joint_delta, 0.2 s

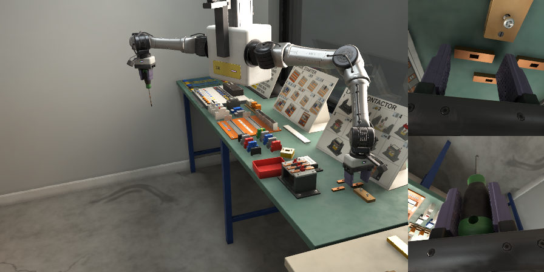R joints 98 56 -85 124 100 -97 -141, 419 -241 314, 0 0 -100, 49 -87 0, 31. L joints 68 103 -117 74 113 -46 27, 154 783 28, 0 0 -100, 92 -40 0, 57. Torso joints 393. Base. Camera 1296 1376 763, -55 -73 -40, -78 62 -7

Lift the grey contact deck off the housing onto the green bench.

R500500500499499500499469 L515538568566415438574503 T501 B500500500
